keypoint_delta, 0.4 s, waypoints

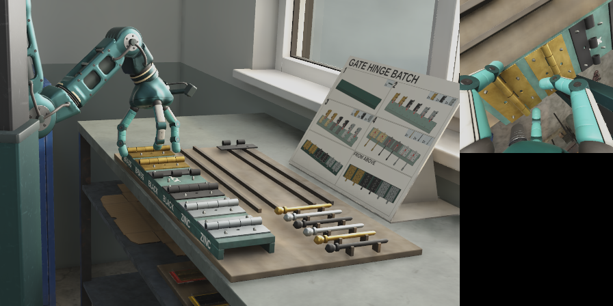R -147 411 1522, 14 94 -31, -60 -17 -78, 87, tips 0 -69 152, 12 7 144, -62 36 152. Base. Camera 476, 1 26 96, 100 -5 0

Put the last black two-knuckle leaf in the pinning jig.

R513473512525506531476492467t500496501i546526509m495502501 B500500500
